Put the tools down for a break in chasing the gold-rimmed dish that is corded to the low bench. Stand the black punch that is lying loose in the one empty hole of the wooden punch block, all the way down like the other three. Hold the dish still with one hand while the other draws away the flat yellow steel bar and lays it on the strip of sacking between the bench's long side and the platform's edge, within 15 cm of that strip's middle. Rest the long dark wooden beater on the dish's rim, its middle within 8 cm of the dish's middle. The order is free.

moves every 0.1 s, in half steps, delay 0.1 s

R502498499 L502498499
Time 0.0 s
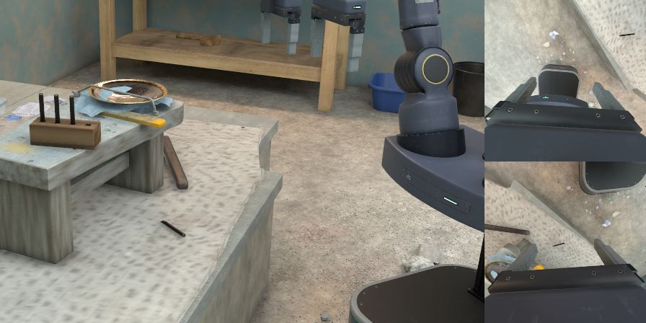C522 R525604674500600500548500412110e600532693 L546590587500600500453500588110e623536569

R502502499 L502502499
R502512499e500514500 L502512500e500514500
R502524500e500528500 L502526500e500530500
R502536500e500540500 L502538499e500540500
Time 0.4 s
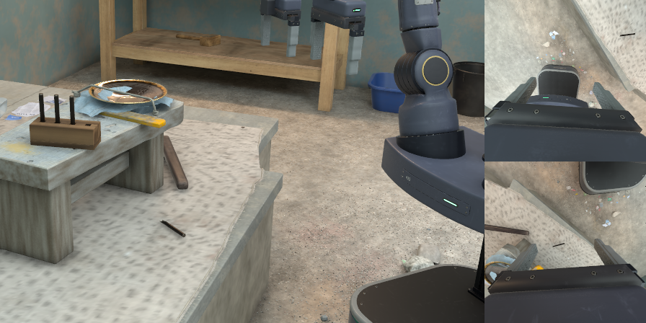C522 R525607674501600500548500412110e600535693 L546593587500600500453500588110e623539569

R502546499e498542500 L502548499e500542500
R502550499e498542500 L502550499e500542498
R502542500e500540500 L502542499e500540498
R502540500e500542500 L502540499e500540500
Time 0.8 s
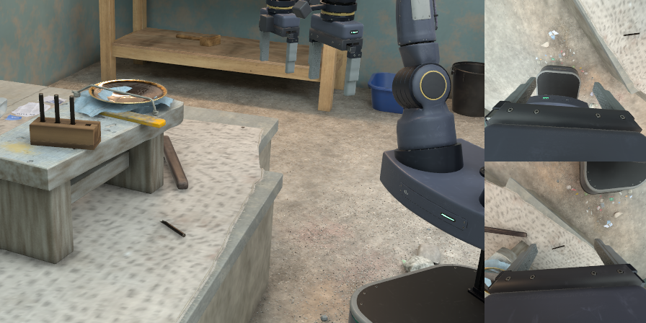C522 R525616674501600500548500412110e599542693 L546602587500600500453500588110e623546569

R502538499e500540500 L504538501e500540500
R502538499e500540500 L504538501e500540500
R502540499e500542500 L502540499e500542500
R502540500e500542500 L502540499e500542500
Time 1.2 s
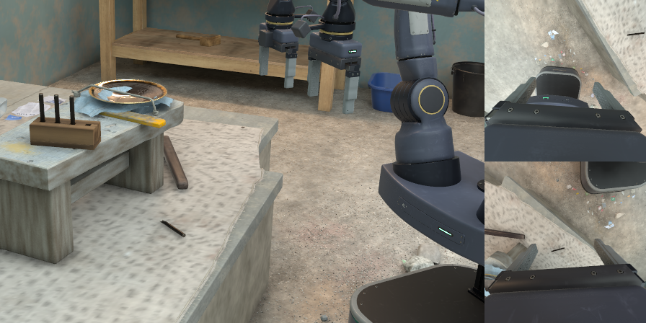C522 R525625674501600500548500412110e599551693 L547611587500600500453500588110e623555569

R502538500e500542500 L502538500e500542500
R502540499e500542500 L502540500e500542500
R502538499e500542500 L502540500e500542500
R502538499e500540500 L502538499e500540500
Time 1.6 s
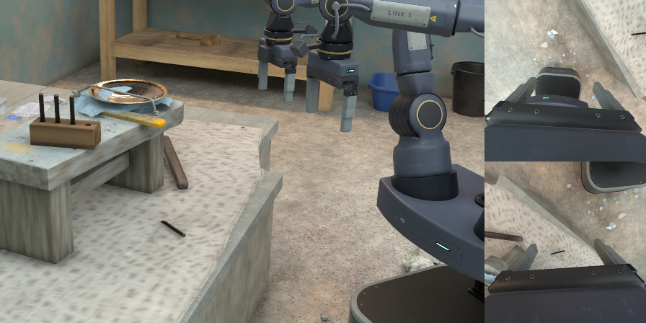C522 R525635674501600500548500412110e599562693 L547621587500600500453500588110e623566569

R502534500e500540500 L502536499e500542500
R502524500e502540500 L502526499e500540502
R502512500e502526500 L502512500e500526502
hold
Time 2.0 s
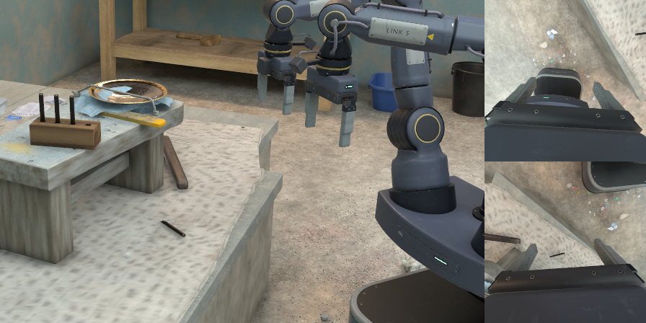C522 R525641674501600500548500412110e600569693 L547627587500600500453500588110e623573569

hold
hold
hold
R497506497500504500460
R487512495500510500460
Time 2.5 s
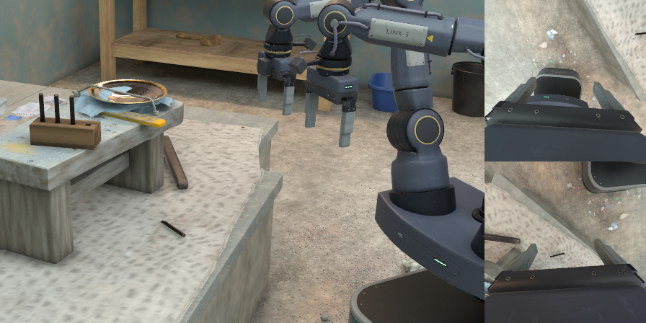C522 R525641674501600500547500412110e599570693 L547627587500600500453500588110e623574570

R475524492500518502460
R466536488501524502500
R456546485501530502460
R448552483500536502460
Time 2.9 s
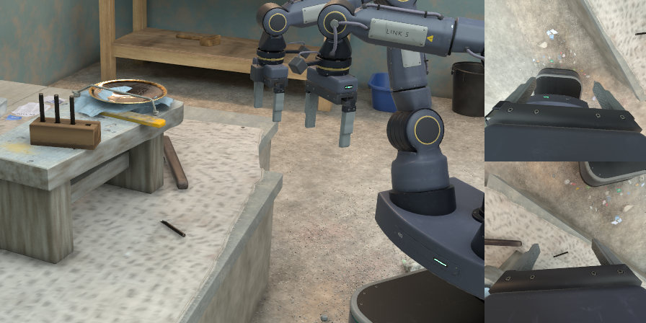C522 R520646672500600500537500407093e594570691 L547627587500600500453500588110e623574570

R448552483499536504461
R448552483501536504500
R448550483501536504500
R447552483501538504500
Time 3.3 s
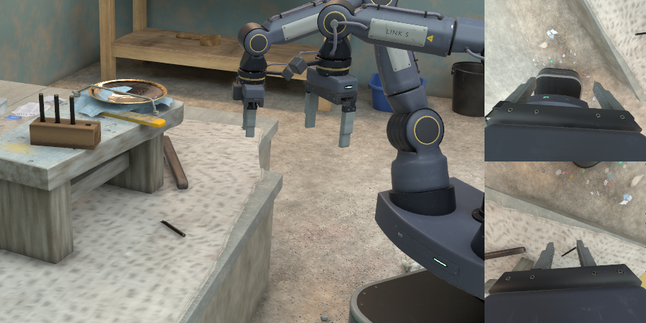C522 R507659669498600501507501400040e578574685 L547627587500600500453500588110e623574570

R445552482500538502500
R447552481500536502500
R447552483501536504500e440534477
R447552481501536504500
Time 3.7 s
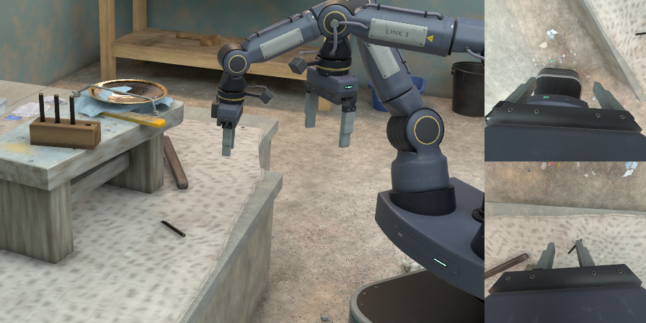C522 R495671665498600502479501402040e564581680 L547627587500600500453500588110e623574570

R447552483499538504500
R447552481499538504500
R447550483501536504500
R447552481501536502500
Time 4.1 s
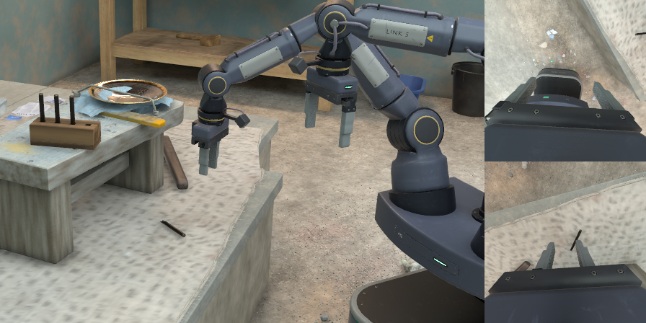C522 R483683661496600503452501412040e552590673 L547627587500600500453500588110e623574570

R450552484501536502500
R454554485499532504500
R462558489499528504500
R473562491501524502500
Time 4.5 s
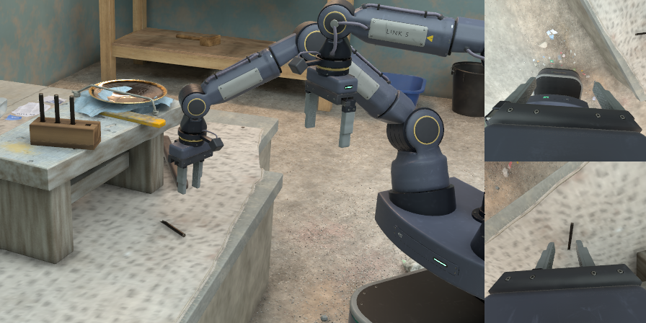C522 R472695658496600504432501427040e542602667 L547627587500600500453500588110e623574570

R487560495501516502500
R494554499500510502500
R500540500500506502500
R502524500500504502500
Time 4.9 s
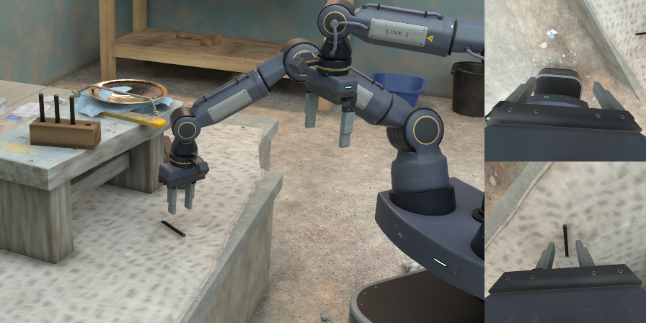C522 R469708657496600505424500435040e538609664 L547627587500600500453500588110e623574570

R502510499
hold
hold
hold
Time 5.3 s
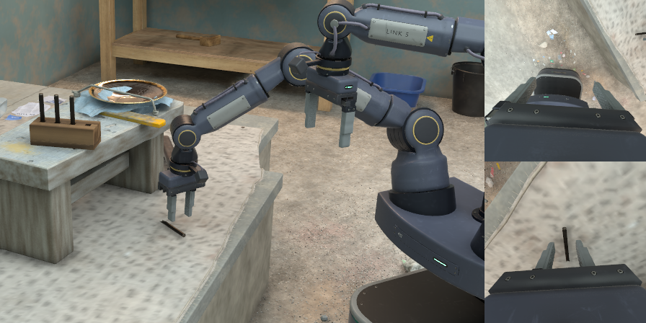C522 R469710657495600505423500436040e537610664 L547627587500600500453500588110e623574570

hold
hold
R502496500
hold
R502496499
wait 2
R502504500
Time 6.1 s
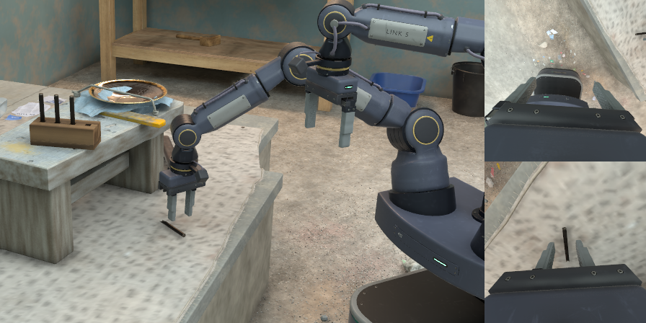C522 R469710656495600505423500436040e538610664 L547627587500600500453500588110e623574570

R502512500
R502524500
R500530500
R500534500
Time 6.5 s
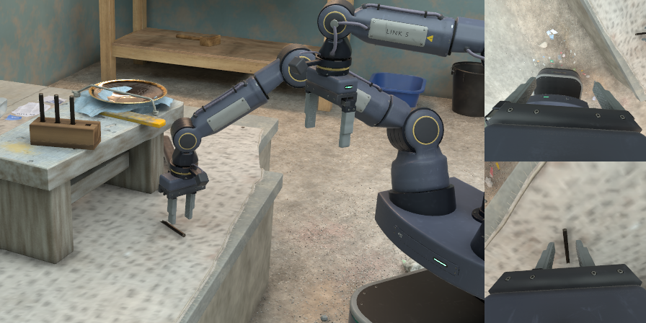C522 R469714657495600505423500436040e536613664 L547627587500600500453500588110e623574570

R502534500
R502526500
R502516500
R500506500
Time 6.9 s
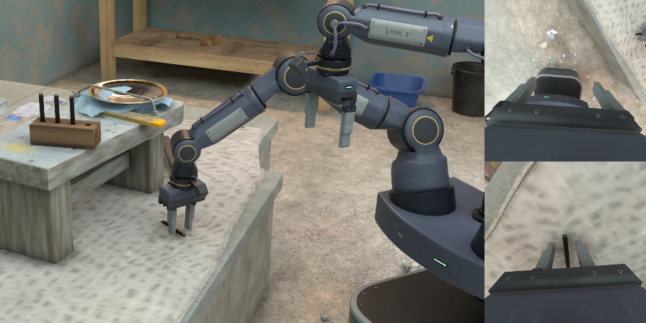C522 R469721657495600505423500436040e535616663 L547627587500600500453500588110e623574570

hold
hold
R502498500
R502498500500500500460
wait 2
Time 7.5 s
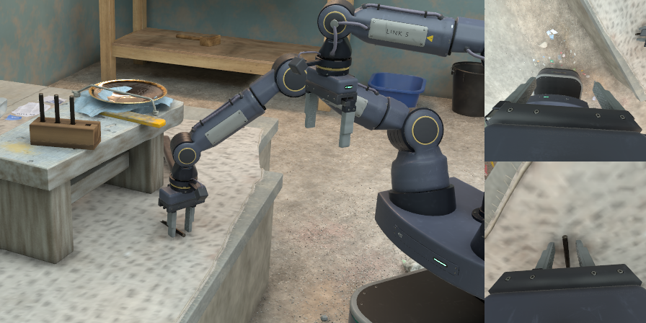C522 R469722657496600505423500436040e534616664 L547627587500600500453500588110e623574570

hold
hold
hold
hold
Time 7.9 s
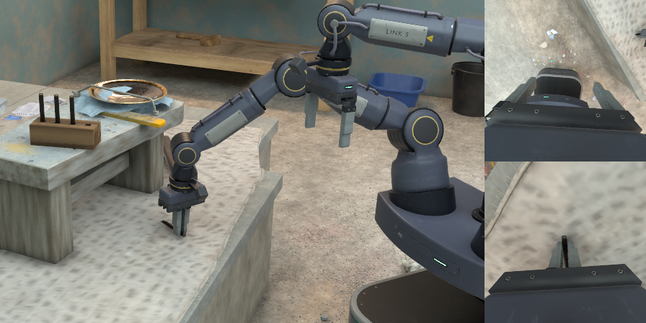C522 R469722657496600505423500436008e534616664 L547627587500600500453500588110e623574570

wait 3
R500488498498502501500
R500476498496504501500
R500460498493506502500
R499446496488510505500
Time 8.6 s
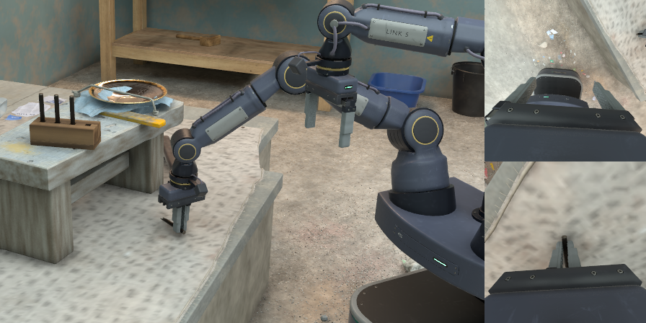C522 R469718657495600502421497438008e536613665 L546627587500600500453500588110e623574570

R496438491484516506500
R493436486482520508500
R488438481477522509500
R487440478475522510500
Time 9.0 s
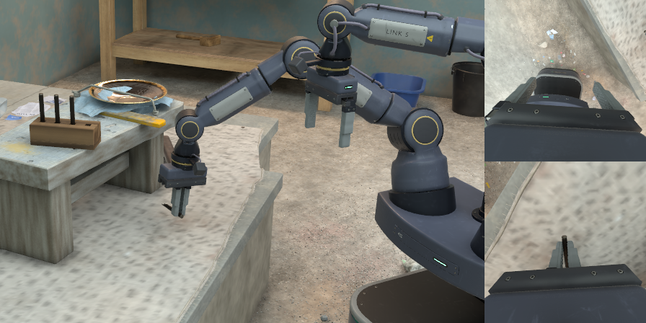C522 R468706654489599492415487449008e539607669 L547627587500600500453500588110e623574570

R486444480475522510500
R485442478475524510500
R483442477473526510500
R482444479475524510500
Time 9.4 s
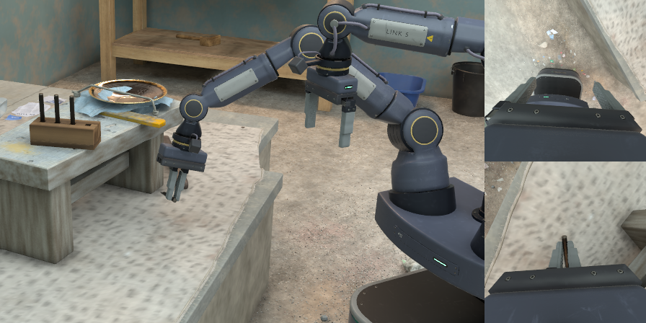C522 R464693649478594474409471471008e545599675 L547627587500600500453500588110e623574570

R479442483474524512500
R478442482474524512500
R477444484475524510500
R475442484473524510500
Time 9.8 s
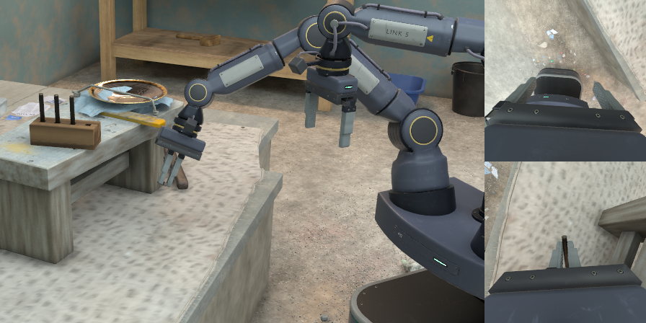C522 R459681645464585462409460495008e549595679 L547627587500600500453500588110e623574570

R474444488473524510500
R472440489472524512500
R473440491474524512500
R475440494475524510500
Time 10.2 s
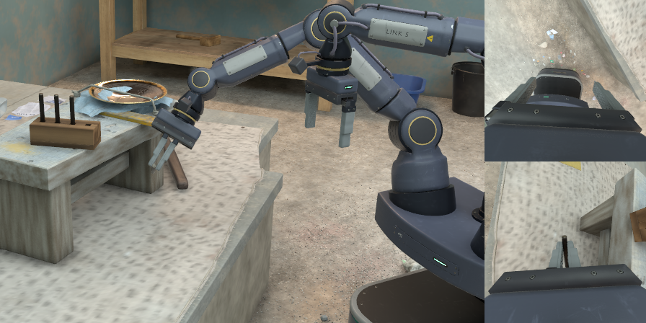C522 R453669643451574454413455520008e552592683 L547627587500600500453500588110e623574570

R475440494475524510500
R474440496474524512500
R474440498474526512500
R475440500475524510500
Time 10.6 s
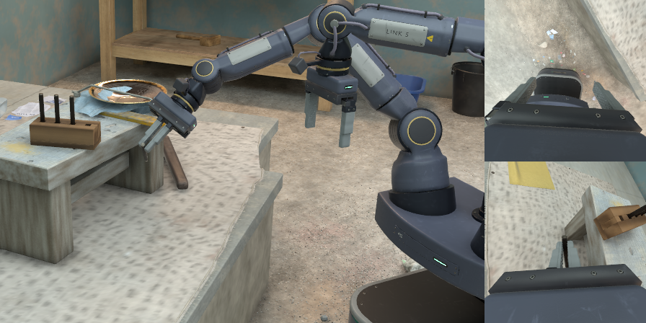C522 R446656642436560451423454545008e555590686 L547627587500600500453500588110e623574570

R476440498475524510500
R475438500472526512500
R475440500474524512500
R475440500475524510500
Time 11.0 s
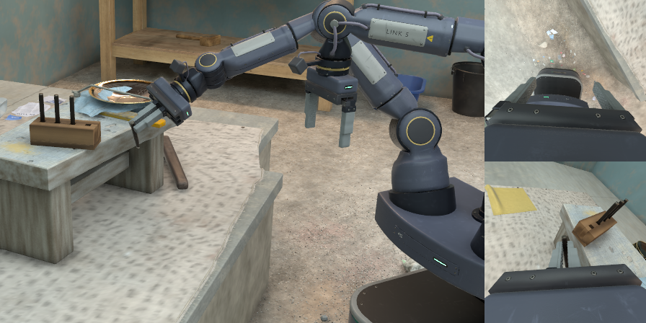C522 R441645642425547453435459564008e556589687 L547627587500600500453500588110e623574570

R475440500475524510500
R475436500472524512500
R477438501474524512500
R477440503474526512500
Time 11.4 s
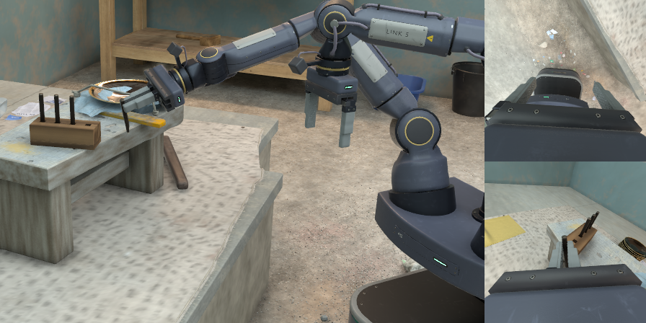C522 R435631642413530461453470583008e557590691 L547627587500600500453500588110e623574570

R475440500474526512500
R473442502475524510500e484522508
R471456499477522511500e478524499
R469468499477520511500e469532499
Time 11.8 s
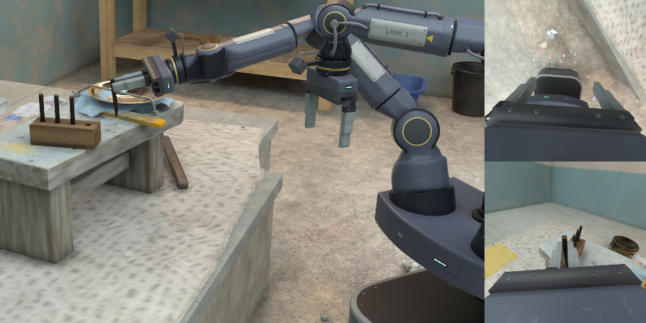C522 R430621643406519472469483593008e555593693 L547627587500600500453500588110e623574570

R463488499479518509500e462544497
R459504498484516506500e457550492
R462512495486512505500e458550488
R467512498488510505500e464544485
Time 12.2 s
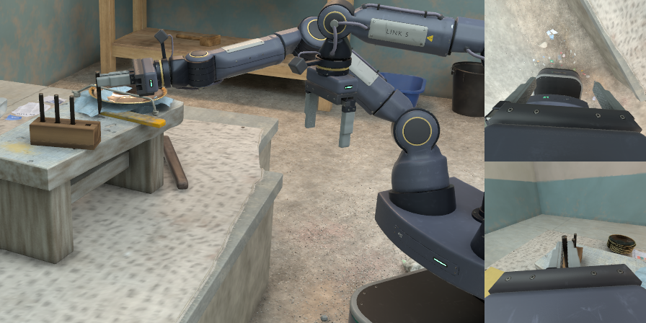C522 R420620642402510483483496598008e545604691 L546627587500600500453500588110e623574570

R476510498492508506500
R486504497495506503500 L502498499
R494500499
hold
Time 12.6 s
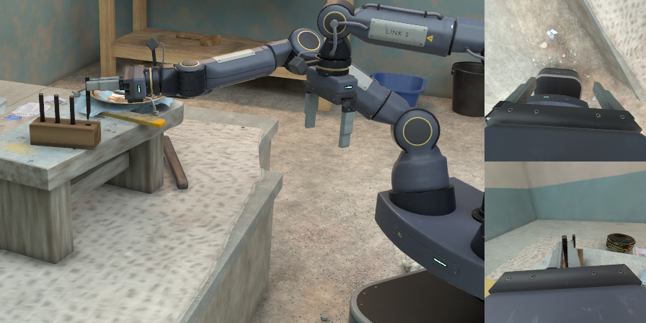C522 R416622642401507488488500599008e541609689 L547627587500600500453500588110e623574569

R502498499500500502500
hold
hold
hold
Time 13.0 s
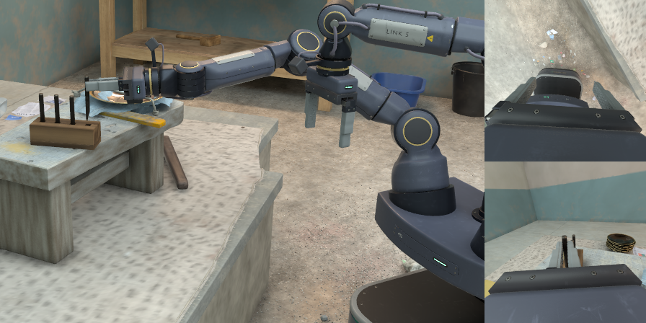C522 R416622642401507488488500599008e541609689 L547627587500600500453500588110e623574569

R502498500
R502502500
R500506500
R502508499
R502508499
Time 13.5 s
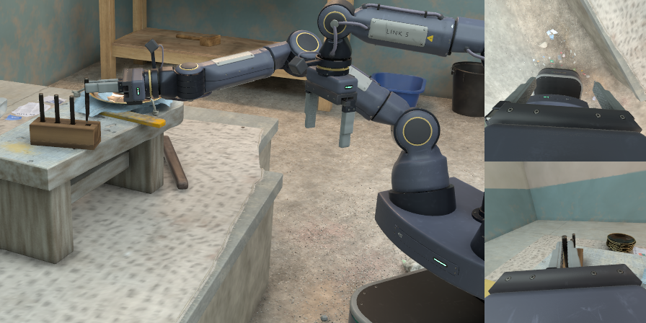C522 R416624642401507488488500599008e541610690 L547627587500600500453500588110e623574570

R502508499
R502510500
R502510500
R502508500
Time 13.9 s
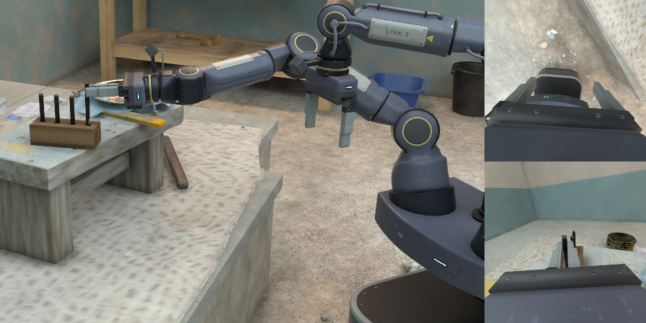C522 R416627642401507488488500599008e540612690 L547627587500600500453500588110e623574570

R502506500
R502508499
R502508499
R502508499
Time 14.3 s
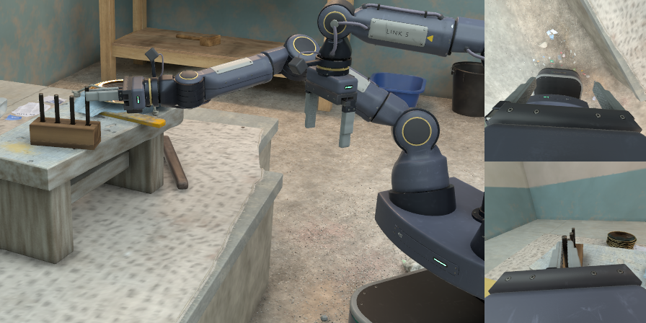C522 R416629642401507488488500599008e540613691 L547627587500600500453500588110e623574570

R502508499
R502510499
R502510500
R502508500
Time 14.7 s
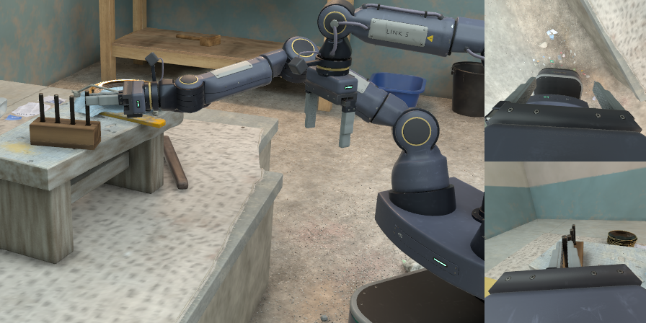C522 R416632642401507488488500599008e539615691 L547627587500600500453500588110e623574570

R502508500
R502508500
R502508500
R502508499
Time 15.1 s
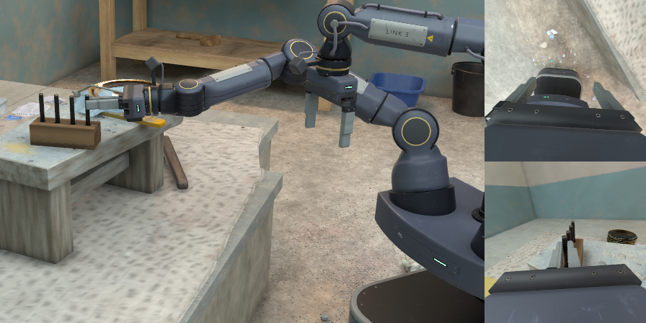C522 R416634642401507488488500599008e539616692 L547627587500600500453500588110e623574570

R502508499
R502508499
hold
R502498500
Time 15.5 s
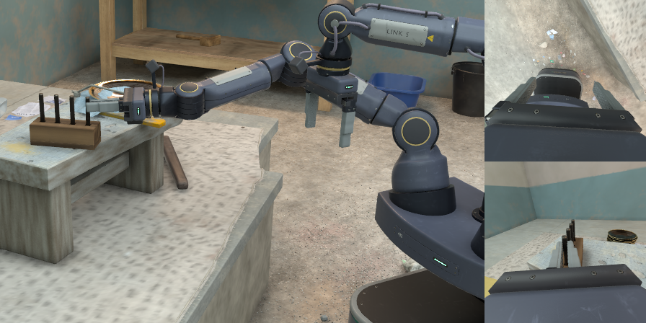C522 R416635642401506488488500599008e538617692 L547627587500600500453500588110e623574570

hold
hold
R502498499
hold
hold
R502498499500500500514
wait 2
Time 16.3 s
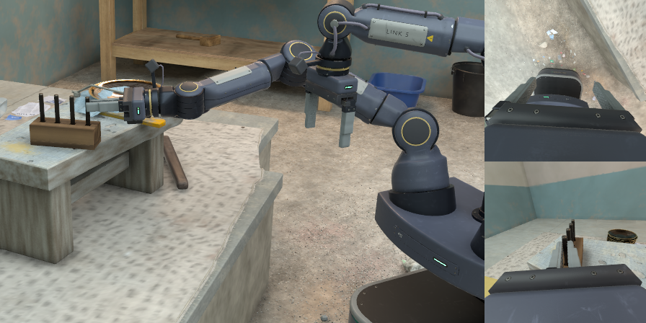C522 R416635642401506488488500599008e538617692 L547627587500600500453500588110e623574570

hold
hold
R502496500
hold
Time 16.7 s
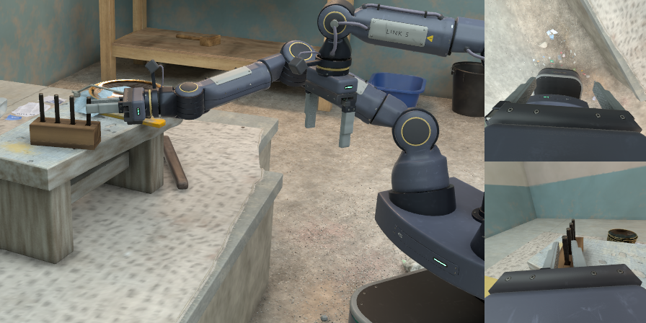C522 R416635642401507488488500599022e538617692 L547627587500600500453500588110e623574570

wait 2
R508496500500500500538 L497502505503498503460
R516496502500500498500 L490506514507498506460
R526496502 L483512529512496511460
R534496504499502498500 L474516541516492518500
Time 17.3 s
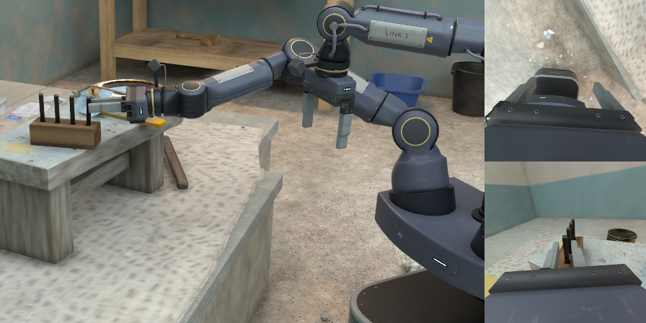C522 R419635642401508488488500599029e540615694 L544628590496600505451494587100e623574569

R541496510498504493500 L465520551519490523460
R542498514498504489500 L459522558523490524460
R540500522498508483500 L456524561525490525468
R533502526495510476500 L455524559524490526500
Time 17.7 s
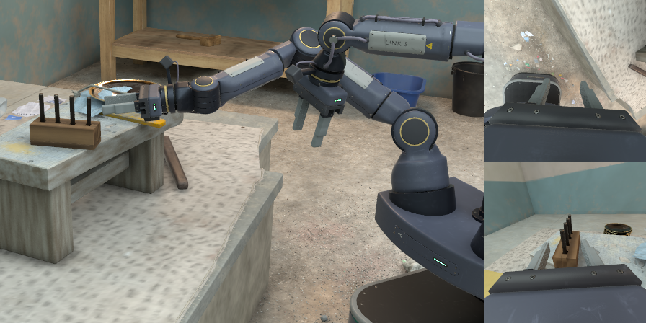C522 R427635646402515491492503600060e546607697 L535634602479596519448472581043e623574569

R528502529494512472500 L457522560524490526500
R525504535495514470500 L457522560524490526500
R524504539495516468500 L457522560526490527500
R524506539494516466500 L457522560526488527500
